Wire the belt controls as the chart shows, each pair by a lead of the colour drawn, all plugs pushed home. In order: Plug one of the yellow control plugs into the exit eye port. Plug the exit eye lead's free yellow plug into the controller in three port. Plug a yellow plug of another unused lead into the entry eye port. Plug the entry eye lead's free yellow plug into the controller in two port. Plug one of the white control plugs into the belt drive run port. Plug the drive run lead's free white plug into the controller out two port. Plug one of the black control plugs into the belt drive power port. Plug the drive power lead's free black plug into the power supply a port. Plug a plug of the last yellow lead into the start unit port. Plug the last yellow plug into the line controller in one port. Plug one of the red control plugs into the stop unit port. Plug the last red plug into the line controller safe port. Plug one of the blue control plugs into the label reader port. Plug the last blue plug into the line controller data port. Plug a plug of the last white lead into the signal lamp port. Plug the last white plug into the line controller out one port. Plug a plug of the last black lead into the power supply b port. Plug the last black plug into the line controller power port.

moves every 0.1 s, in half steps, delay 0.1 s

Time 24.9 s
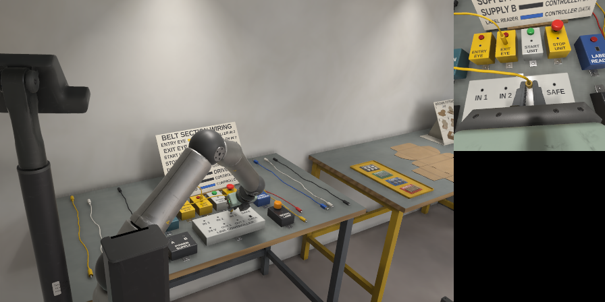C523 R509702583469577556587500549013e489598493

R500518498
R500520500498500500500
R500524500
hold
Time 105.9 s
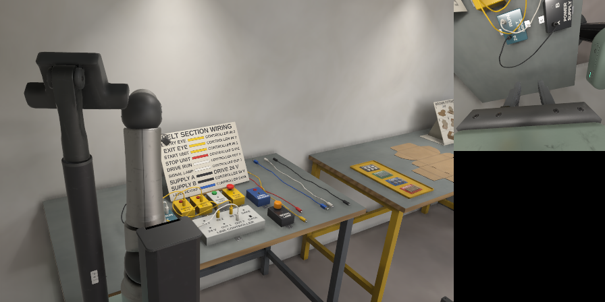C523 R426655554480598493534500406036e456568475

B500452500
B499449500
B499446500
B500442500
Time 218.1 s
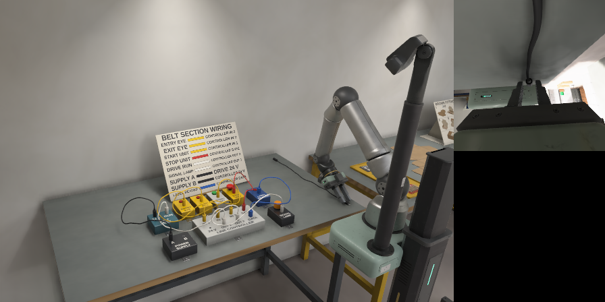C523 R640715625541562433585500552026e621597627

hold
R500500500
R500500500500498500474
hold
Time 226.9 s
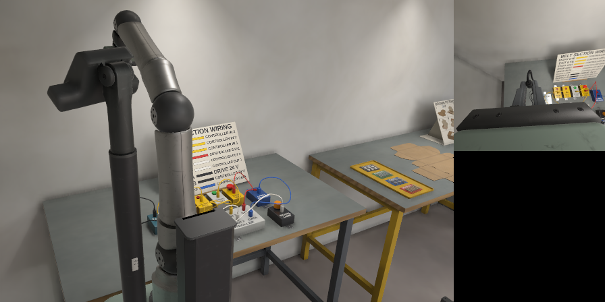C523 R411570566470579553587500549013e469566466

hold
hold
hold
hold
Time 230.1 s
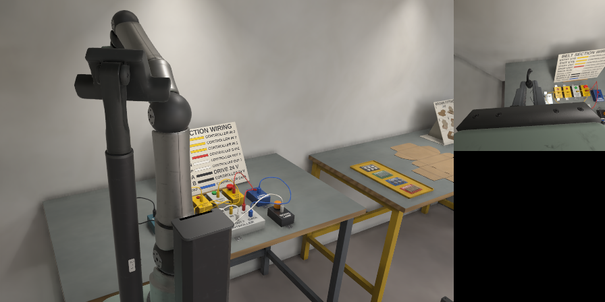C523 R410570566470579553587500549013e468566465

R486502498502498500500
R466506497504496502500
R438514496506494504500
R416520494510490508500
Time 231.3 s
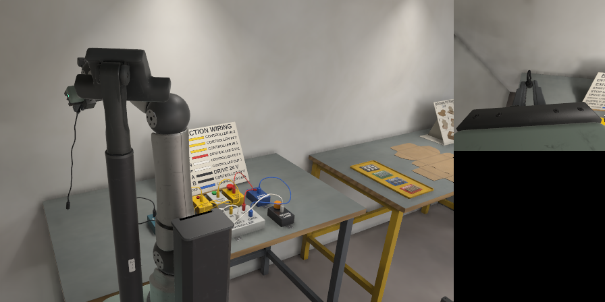C523 R377601563450565557575500566013e468566463

R542582491498492498500
R556568489496488496500
R566552484496486496500
R570542484496486496500
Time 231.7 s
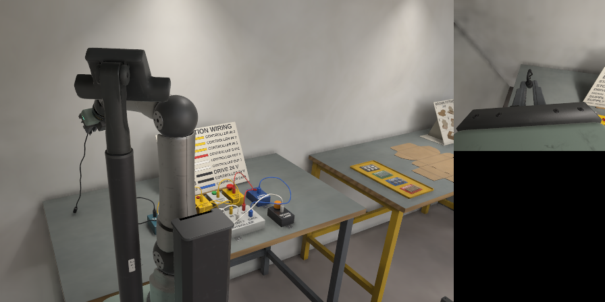C523 R389616560446567552569500572013e474566458

R574536482496486496500
R580536482496484494500
R584534480496480494500
R586534480496480494500
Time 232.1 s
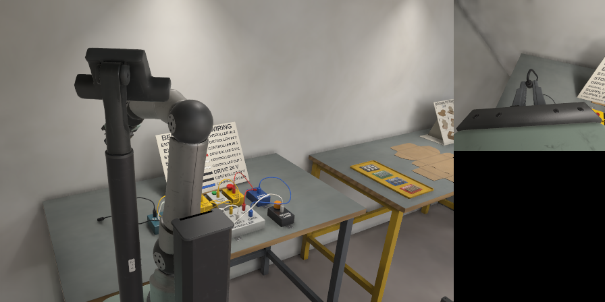C523 R406624556442570543559500580013e484567453

R590538480496480492500
R591540478496478492500
R592542480496478492500
R590546480496480492500
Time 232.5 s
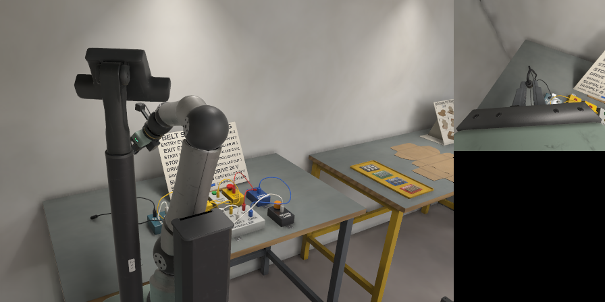C523 R426633551440574531546500589013e492569450

R588550480496480492500
R588554480496482492500e520506504
R584556482498484494500
R580560482498486494500
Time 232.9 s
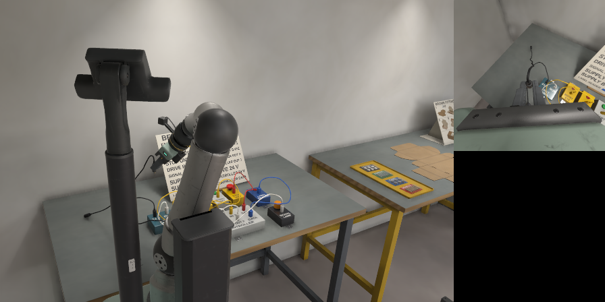C523 R446645547439577521533500595013e496570450

R574564486498490494500
R566568486498492496500
R554568489
R544568493
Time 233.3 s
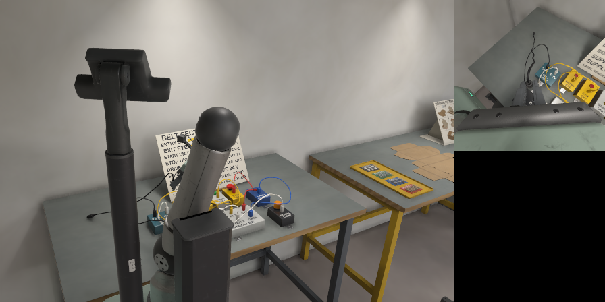C523 R460660544440578516526501596013e496570455

R532566495
R522562497
R516560498
R512562500
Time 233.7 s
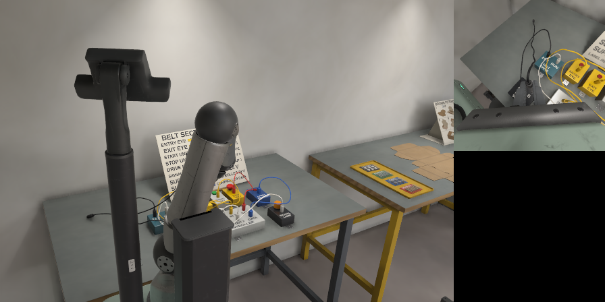C523 R466674543440578516526500596013e497570464

R508568500
R506572500
R502566500
R500554500
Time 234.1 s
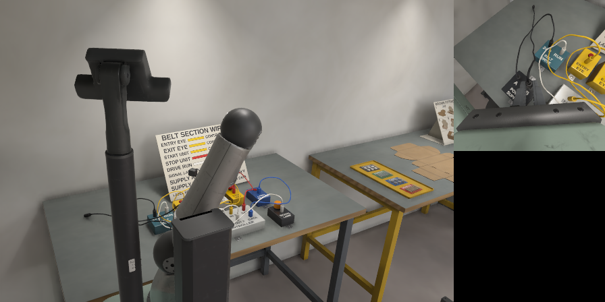C523 R467689543440578516526500596013e514577472

R500540500
R502528498
R500518498
R500510500
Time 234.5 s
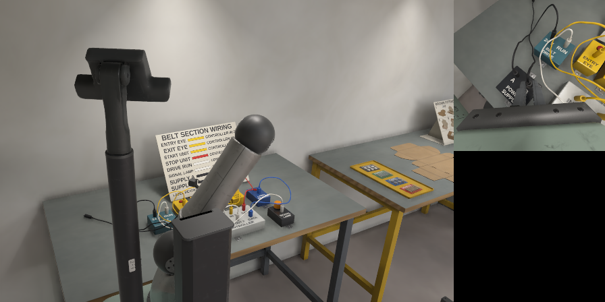C523 R467696543440579516527500596013e520582477

R500504500
R500502500
hold
hold
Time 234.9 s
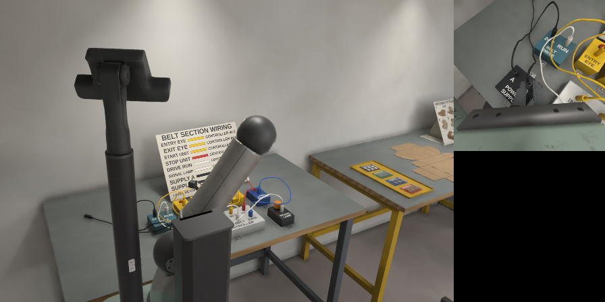C523 R467697543440579516527500596013e520582477

hold
R498508502e498500508
R496516502502500498500e504506514
R498518500e512510514
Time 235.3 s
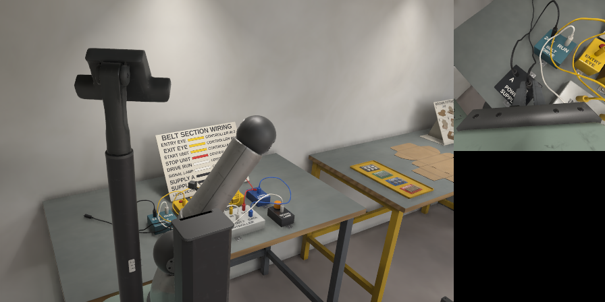C523 R466699543441579517527500596013e521583479

R500518500e514512514
R500516500e512512512
R500514500e508510510
R500514500e508510510
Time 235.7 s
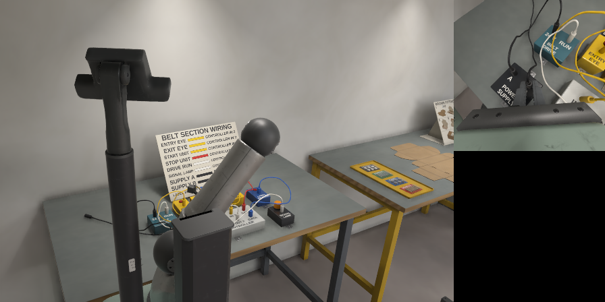C523 R466702543441579517527499596013e524585481

R500516500e510510512
R500518500e512512514
R500522500e510512516
R500518500e504508514
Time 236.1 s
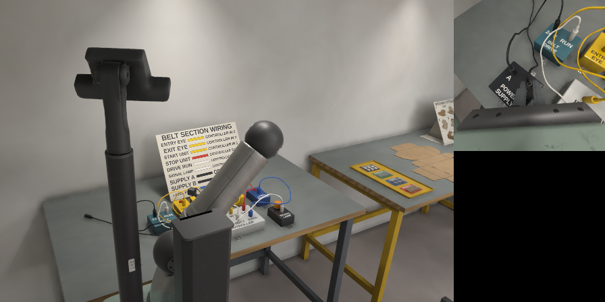C523 R466704543440578517527499596013e526587483

Re498504510
R502508500
R502502500
hold
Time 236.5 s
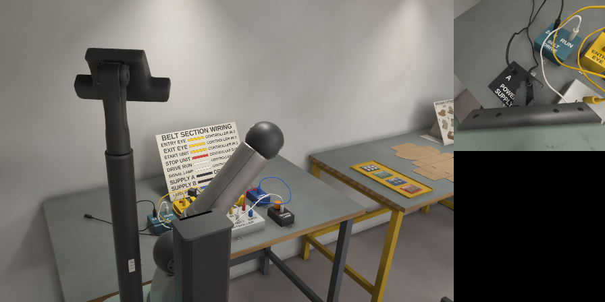C523 R466704543440578517527499596013e526587483

hold
R502502500500500498523
hold
hold
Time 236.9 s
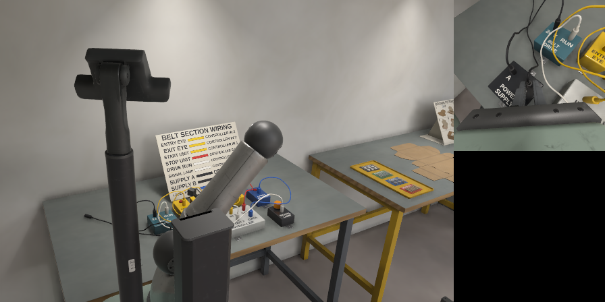C523 R466705543441579517527499596036e526587483

hold
R500496498
R508488498
R516474496
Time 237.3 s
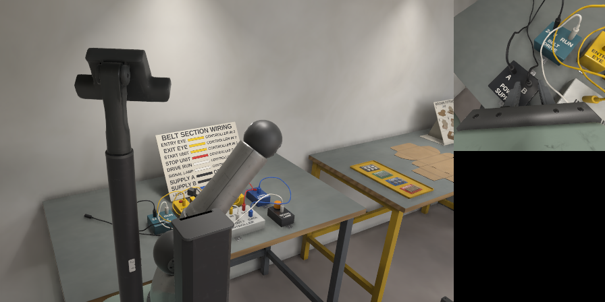C523 R467703543441579517527499596036e524586482

R524452493
R526430493e447454443
R518416494e427448442
R508412498e413452446
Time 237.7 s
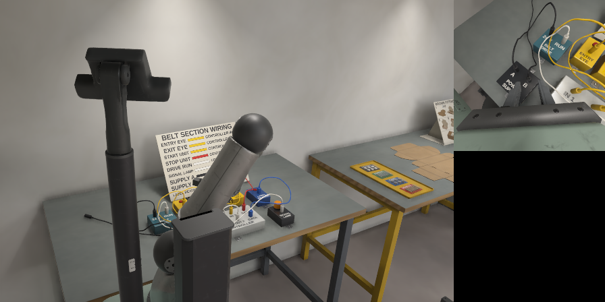C523 R472689541442579517527499596036e513576470

R502418500e413462458
R500426500e405466474
R500432500e408472482
R496436498e447486471
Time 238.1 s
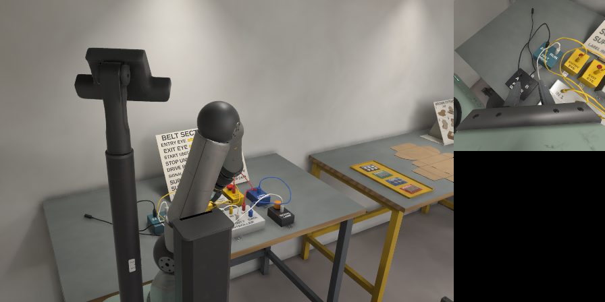C523 R472672541442580517527499596036e491568463

R492440498502498502500e497500454
R472440497510488502500
R444440497518476500500
R426452504526466495500
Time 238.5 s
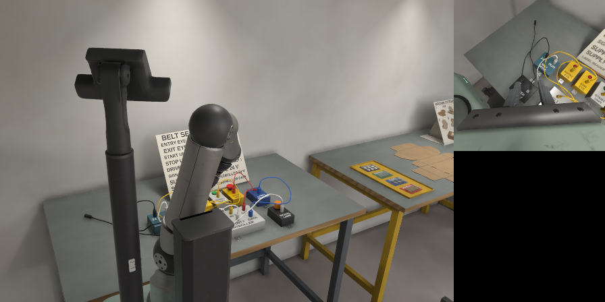C523 R466659541440578517518492598036e495570451

R416468510534458495500
R414482518538454495500
R416488520540452495500
R419492524542450495500
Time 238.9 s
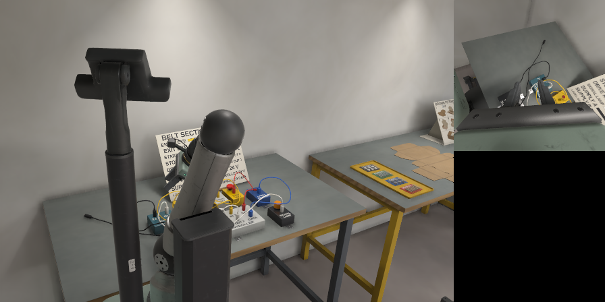C523 R447654544438576518483465592036e500571453

R425494524544450495500
R429496526544450493500
R429498526546450493500
R431500528546452493500
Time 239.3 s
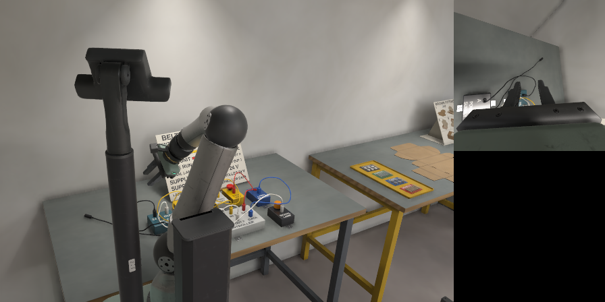C523 R430653550435574518449440562036e501571464

R435500526546452493500e536518567
R435502528546452493500e558532581
R439504530546454495500e554540589
R437504530548454493500e540542591
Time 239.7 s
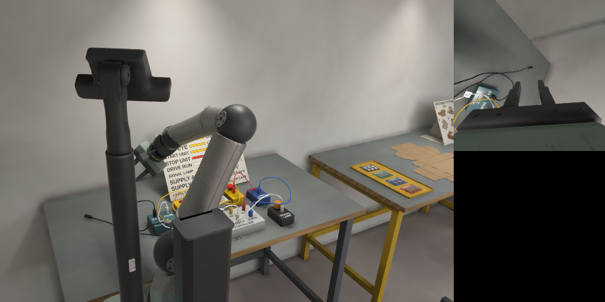C523 R416653555432571519431429515036e510577481

R437506530548454493500e526542591
R437506530548456493500e514544592
R435508530548456493500e504544592
R435510534550456493500e494546590
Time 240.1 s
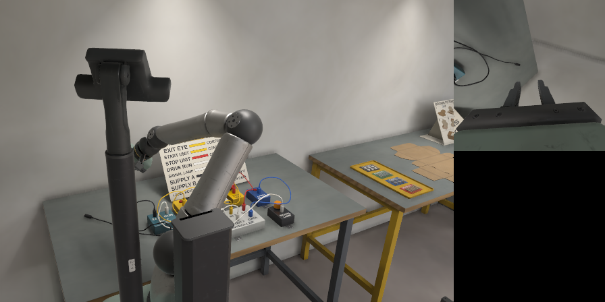C523 R401654562429568519431437465036e513586502

R433510536550456493500e488550588
R433512534548458491500e482554588
R435516536548460491500e478560587
R433520538546462493500e472568585
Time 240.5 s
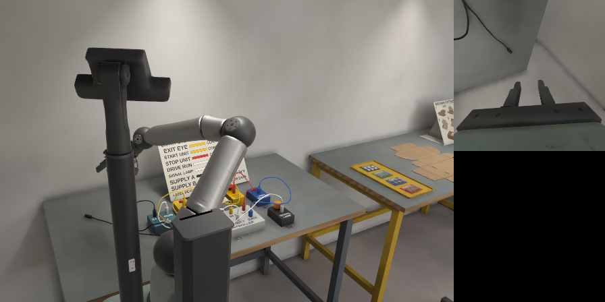C523 R386657569427565520446463424036e509599522

R433524540544464493500e466576585
R435528540542468493500e460564571
R439536538536472495500e451548555
R451558531528478495500
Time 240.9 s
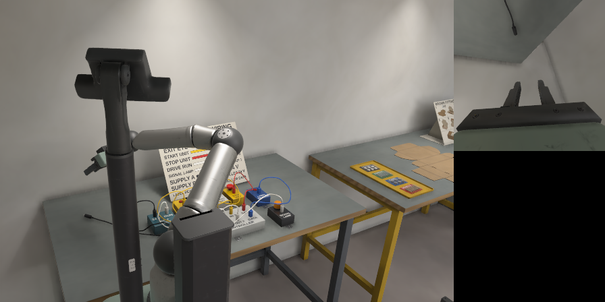C523 R371663578425562520468492406036e500614538

R467580527518486498500
R484600514
R496612506502500500500
R502610500
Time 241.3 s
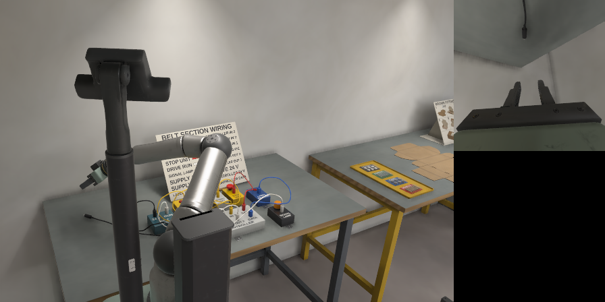C523 R366685582424562520474500403036e493620544

R502598500
R502574500e456484501
R502552500e480508508
R502530500
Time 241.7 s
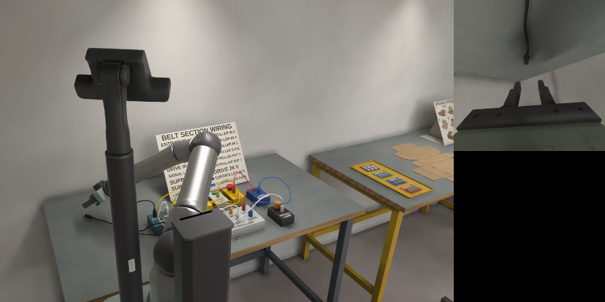C523 R366702581424562521474500403036e485620546

R502516502
hold
hold
hold
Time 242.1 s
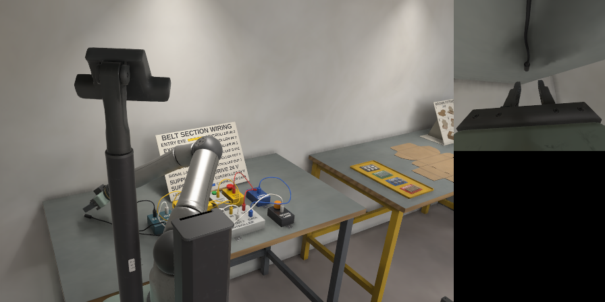C523 R366704582424562521474500404036e487624547

R494518500500508502490
R490530506502516506500e549632533
R492534514504518508500e529616523
R492534506502514506500e506578514
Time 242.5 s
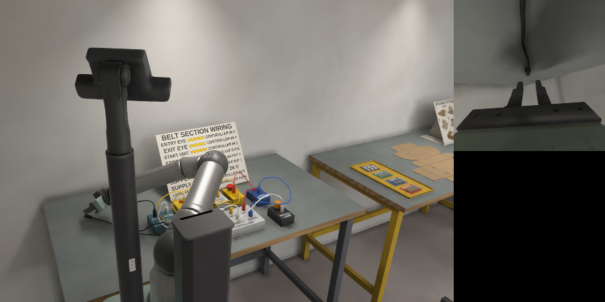C523 R365709583424559528465500406026e493643552

R496534502e498548508
R500526500e496522504
R500514498e494508502
Re498500500
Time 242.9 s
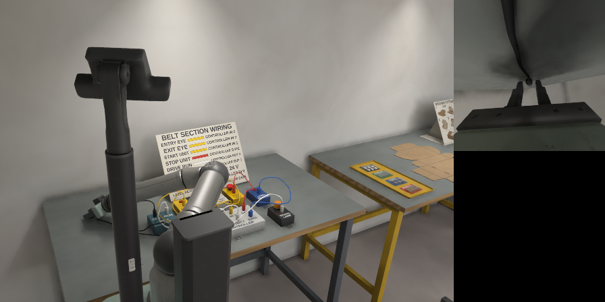C523 R364715583424558531462500407026e493650553

hold
hold
R500500500502500500474
hold
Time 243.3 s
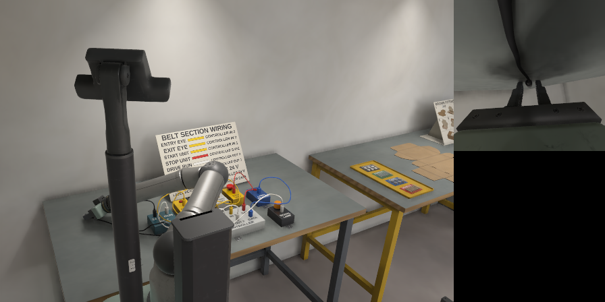C523 R364715583424558531462500407013e493650553

hold
hold
hold
R500498500498500500500e492484500
R500492500498500498500e488466498
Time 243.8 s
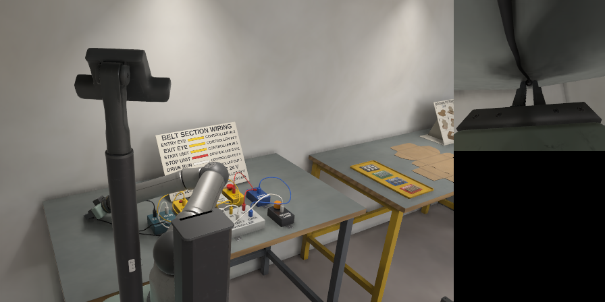C523 R364715583424558531462500407013e492649553

R500484500498500492500e476442495
R500480500496500488500e464416489
R500478500494500484500
R500478500492500480500
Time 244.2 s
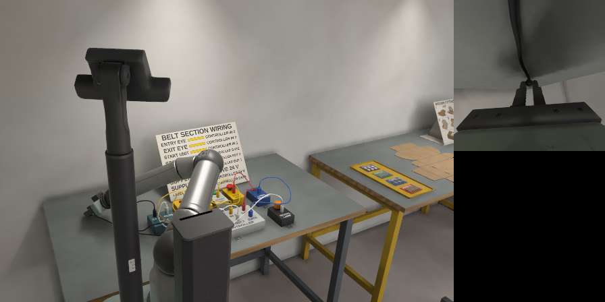C523 R364711583429565529462500407013e485631551

R500482500494500482500e425388462
R500482500496500486500e441422465
R500486504496500488500e461452475
R498486502496500488500e476472485
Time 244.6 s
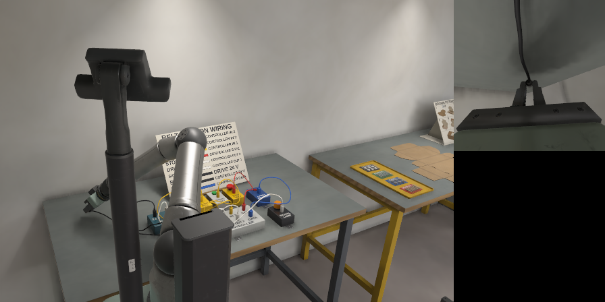C523 R364707583437573526462501407013e472613543

R500484500492502482500
R500480498489502474500e510528516
R500476498487500472500e504536520
R500472498487500472500e490530516
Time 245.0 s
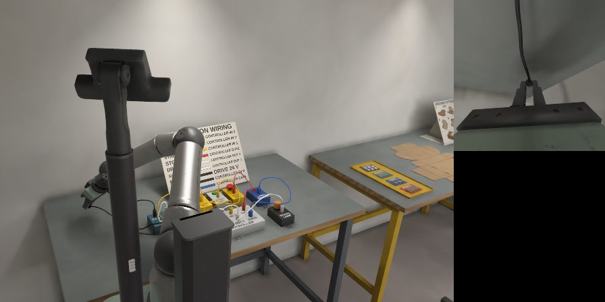C523 R364702583451585521462500408013e472617545

R500470500489500472500e478522513
R500466500489500472500e468510505
R506444490491502478500e482492494
R515418476494504486500e504478488
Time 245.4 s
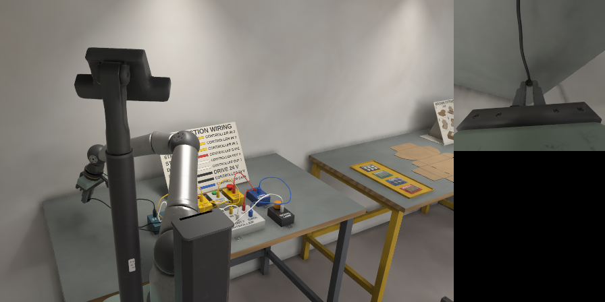C523 R364693582468594513462500408013e467618546

R537412457494510484500e517454476
R557420441489518478500e517434462
R570430430485528474500
R582442428483536472500
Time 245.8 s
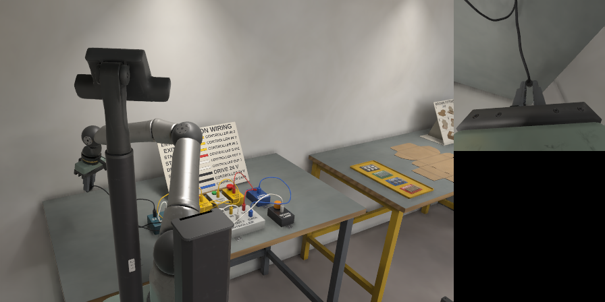C523 R376675570484598510450500414013e471606539

R588454434479542473500
R591462440477548475500
R591468450475552479500
R589472456476556481500
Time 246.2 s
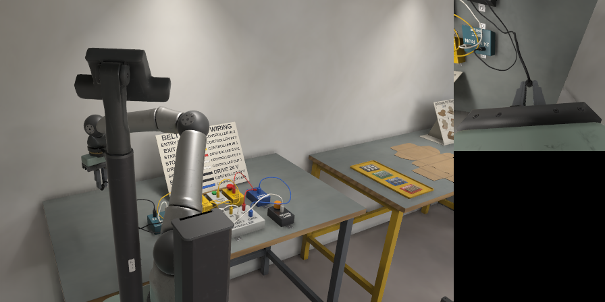C523 R396666557503600495423500436013e478595529

R585478462476560485500e539466459
R581482466478560489500
R579484472480562493500
R577486476480564494500
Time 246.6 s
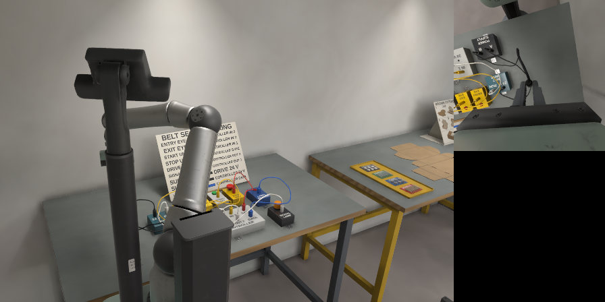C523 R414661549505597476403500477013e489588520

R574488480480564498500e555478447
R572490484482564500500e553476441
R572492486484564502500e550478435
R570492488486564502500e546478429
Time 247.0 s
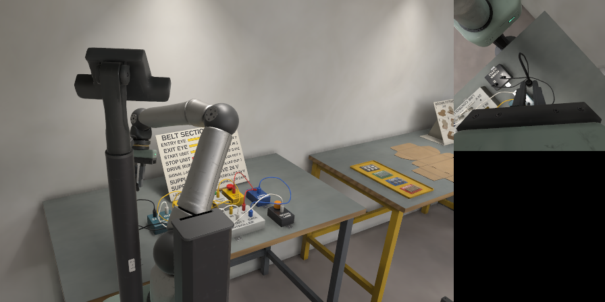C523 R430659545490593464404500526013e501583506

R566492490488564504500e540480425
R564492494490564506500e534480423
R564494496490564506500e528482419
R564496498492564508500e520484419
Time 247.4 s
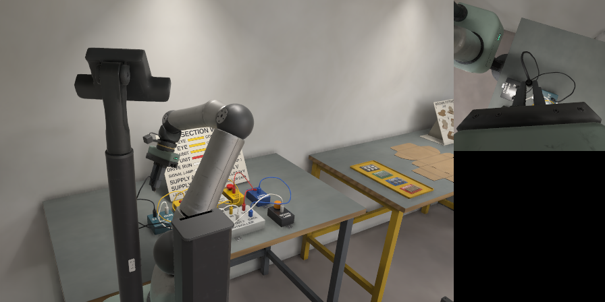C523 R444657543468589467428500570013e508578489

R564498500494564508500
R562498502496562506500
R562498504496562506500
R564500506496564506500
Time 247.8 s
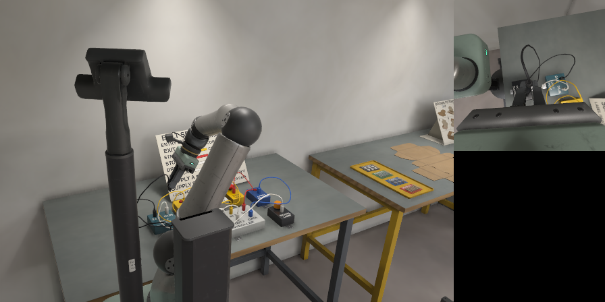C523 R457657544453586482464500593013e510576475

R566502510498564506500
R564504514500564506500
R566506518502564506500e481492444
R567510522502564504500e475490455
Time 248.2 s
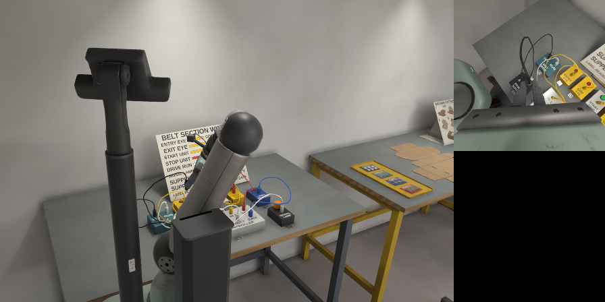C523 R473657547445583511520500598013e508574457

R569518530502564502500
R571526536502562504500
R559548535502548502500
R541574529500528500500
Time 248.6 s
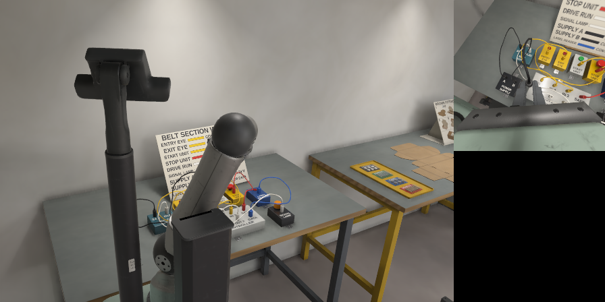C523 R488664554454582535560500580013e506573455

R520592519500512500500
R508602506
R500594500
R498578500500500498500
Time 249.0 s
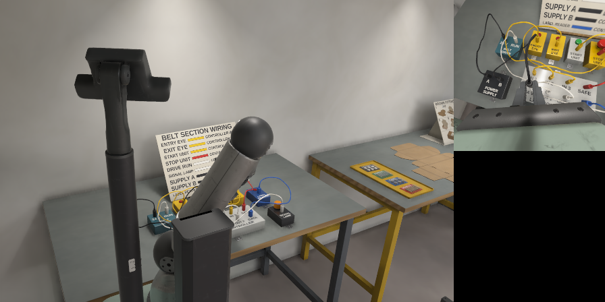C523 R491685557455581538565500576013e520580464

R498558498
R500542498
R500528500
R498516500
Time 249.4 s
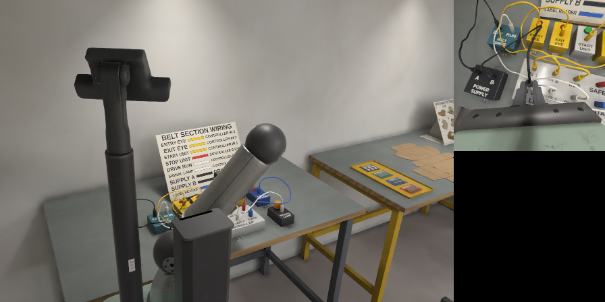C523 R491695557456581538565500576012e526585470

hold
R500502500
hold
hold
R498512500
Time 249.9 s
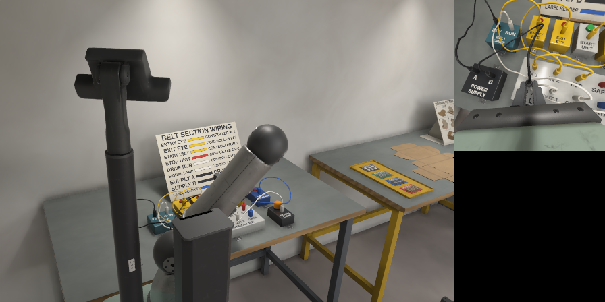C523 R491696556456582538565500576012e527585470

R498524498500500502500
R500524498
R500518500
R500516500
